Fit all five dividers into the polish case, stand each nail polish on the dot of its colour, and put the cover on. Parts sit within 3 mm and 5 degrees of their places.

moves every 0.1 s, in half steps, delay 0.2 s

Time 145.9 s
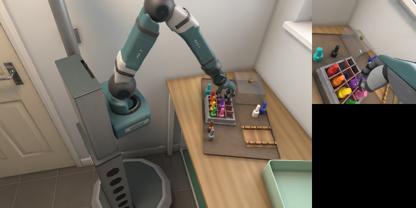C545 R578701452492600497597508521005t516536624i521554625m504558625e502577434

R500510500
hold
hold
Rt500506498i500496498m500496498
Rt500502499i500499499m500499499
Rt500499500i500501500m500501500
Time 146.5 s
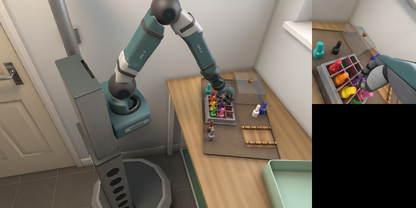C545 R578706452492600497597508521005t516536624i521554625m504558625e504579434

Rt500497500i500503500m500503500
Rt500495500i500505500m500505500
Rt500493500i500511500m500507500
Rt500496500i500509500m500505500
Ri500505500m500502500
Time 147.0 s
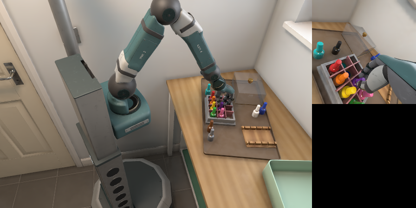C545 R578706452492600497597508521014t515531624i521559625m504562625e504579434

hold
hold
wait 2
R506480499t500494500i500506500m500506500
R516460500500502502500
R549462500499504504500
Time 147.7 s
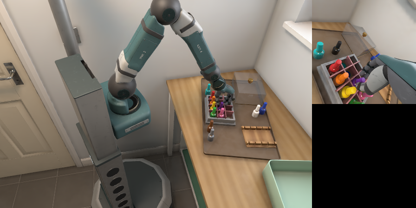C545 R578704452492600497597508521025t515527624i521567625m504567625e504578434

R583476502500504506500
R603490501500504506500
R607494500500504506500
R605498499499504504500
R605502499501504504500
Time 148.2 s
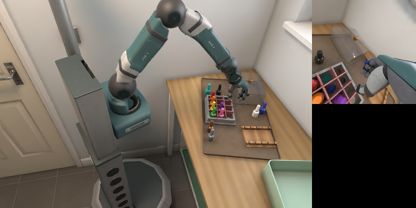C545 R598698452487599497598514517034t515522624i522572625m504571625e512584435

R605506501501504504500
R603508501501504504500
R597514499500504502500
R586516499500504502500
R560516500500502502500
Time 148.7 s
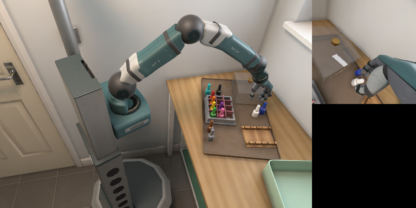C545 R625700452482598497597518514034t515522624i522572625m504571625e529602436

R531514500500500502500
R512510499
R506504499500500500500
hold
R500500502
